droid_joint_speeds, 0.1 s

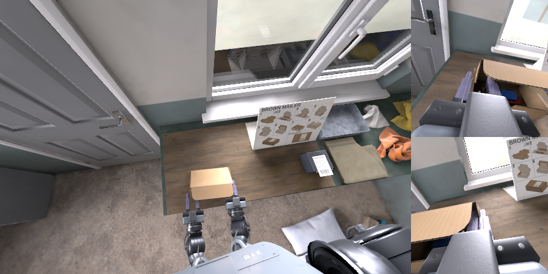R joints -27 13 -57 76 76 18 33, 238 -165 129, 97 -19 -16, -20 -98 -2, 6. L joints -18 16 -74 79 69 15 25, 239 45 138, 97 -17 -18, -17 -98 1, 34. Torso joints 706. Base. Head -17 69. Camera 214 -16 963, 35 -10 -93, -29 -96 0

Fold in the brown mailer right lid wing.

[-0.02, 0.02, 0.00, 0.01, 0.01, 0.00, 0.01, 1.00, -0.07, 0.49, -0.35, 0.94, -0.23, -0.47, -0.71, 0.64, 0.000, 0.000, 0.000, 0.00, 0.00, 0.00]
